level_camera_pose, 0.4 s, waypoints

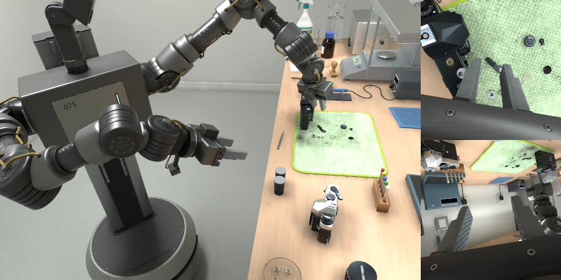R 16 456 585, 76 51 40, -47 1 88, 52. L 350 599 990, 32 92 24, 67 -4 -74, 26. Camera 704, -6 59 81, 100 10 0
R504614396576551540453501588052 L588650498532592524567496426026

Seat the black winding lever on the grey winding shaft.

R504614396576551540452501588052 L591656494514593534594499465026
